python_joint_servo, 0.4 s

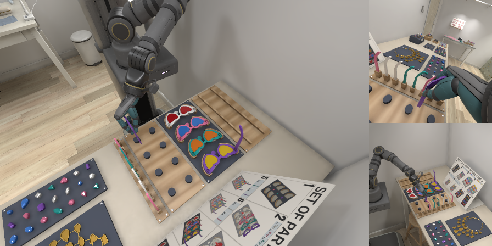R joints -66 62 -88 128 64 28 46, 460 -143 975, 43 0 -90, -2 -100 0, 0, tips 13 34 105, 13 47 106, 6 37 55. Torso joints 584. Base. Camera 799 -150 1434, -50 29 -82, 52 85 -2
arm.servo_j([-1.160, 1.087, -1.532, 2.237, 1.109, 0.494, 0.797])
arm.gripper.move(0.000)
arm.move_thumb(0.013, 0.034, 0.105)
arm.move_index(0.013, 0.047, 0.106)
arm.move_middle(0.006, 0.037, 0.055)
torso.move(0.584)
base.move(0.000, 0.000, 0.000)

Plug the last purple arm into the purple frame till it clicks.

arm.servo_j([-1.118, 1.353, -1.514, 1.816, 0.992, 0.782, 1.238])
arm.gripper.move(0.001)
arm.move_thumb(0.013, 0.042, 0.102)
arm.move_index(0.014, 0.039, 0.103)
